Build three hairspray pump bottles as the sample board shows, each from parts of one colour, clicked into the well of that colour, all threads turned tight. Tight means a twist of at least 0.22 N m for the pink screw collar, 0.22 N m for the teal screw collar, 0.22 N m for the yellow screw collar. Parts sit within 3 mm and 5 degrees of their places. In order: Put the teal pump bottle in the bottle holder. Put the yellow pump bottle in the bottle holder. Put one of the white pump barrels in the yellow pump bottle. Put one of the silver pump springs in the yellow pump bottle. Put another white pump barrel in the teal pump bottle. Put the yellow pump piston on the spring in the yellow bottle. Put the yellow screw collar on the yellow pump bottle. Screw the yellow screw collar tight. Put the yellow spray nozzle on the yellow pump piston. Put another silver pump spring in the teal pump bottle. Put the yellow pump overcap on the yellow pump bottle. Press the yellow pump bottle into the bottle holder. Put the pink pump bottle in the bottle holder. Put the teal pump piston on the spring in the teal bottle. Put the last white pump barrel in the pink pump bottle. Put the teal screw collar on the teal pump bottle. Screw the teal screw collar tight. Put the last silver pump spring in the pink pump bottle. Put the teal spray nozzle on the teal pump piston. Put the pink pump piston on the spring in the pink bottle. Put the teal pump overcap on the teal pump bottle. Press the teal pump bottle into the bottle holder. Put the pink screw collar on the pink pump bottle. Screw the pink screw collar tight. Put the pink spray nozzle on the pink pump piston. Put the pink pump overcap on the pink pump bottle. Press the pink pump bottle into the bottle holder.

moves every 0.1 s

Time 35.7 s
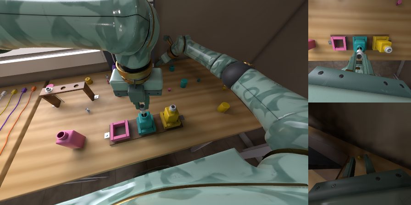C555 R507604403449577539561500579027e572557318 L491570293499600500600501501018e419512285

R499503500500500500480 L500530500e498525506
L500523499e499523505
R501500499 L500516499500500500505e499515503
R501500500500500500497 L500509500
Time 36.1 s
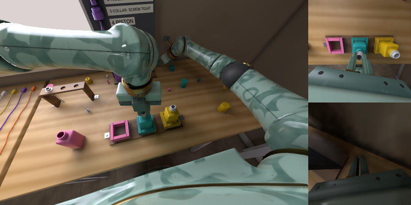C555 R507605403449576539561500579006e572557318 L491579293500600500600500501018e419521287

L500504500500500500518
L500502499
R500498499500500500506
R500489497
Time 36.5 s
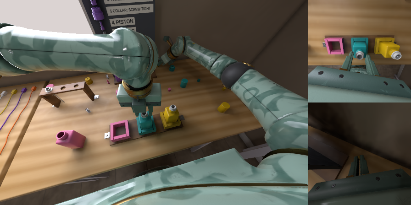C555 R507604402449576539561500579006e572557318 L491580293500600500600500501036e419522287

R501477493500498500500
R503472478500492500500
R506473462500487500500 L500498500
R509472452500483500500 L499489501
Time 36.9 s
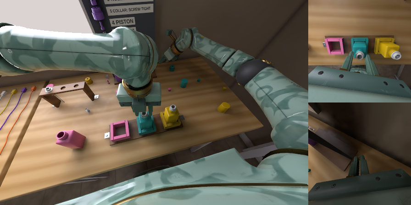C555 R509593391445576533551499586006e583554317 L491579293500600500600500501036e419522287

R509471447499481500500 L495481503501500500500
R509471444499481500500 L483484513502500500500
R509472443499481500500 L470492523502500500500
R509472444499480500500 L460497531503500500500
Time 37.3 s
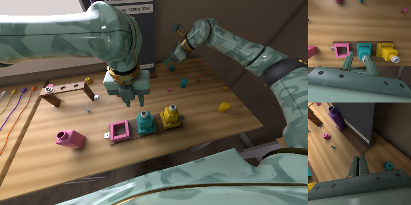C555 R514581368438577517525499597006e599549311 L482573300500600502600500501036e412519284

R510473444499480500500 L454499536503500501517
R511475442499481500500 L451500538503500501500
R511478440499481500500 L451500538503500501500
R511483440499480500500 L451500538504500501500
